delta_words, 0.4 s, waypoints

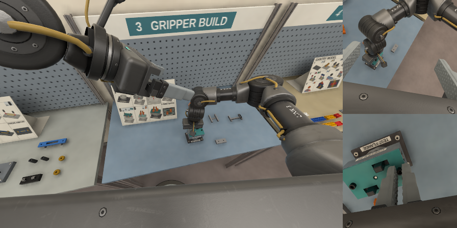R 120 651 342, 0 100 0, -100 0 -6, 8. L -1 162 212, 72 59 36, 52 -12 -85, 110. Base. Camera 1612, 0 80 59, 100 0 0

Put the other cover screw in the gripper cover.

R right 0 ccw 3 open 15 L left 1 B500500500
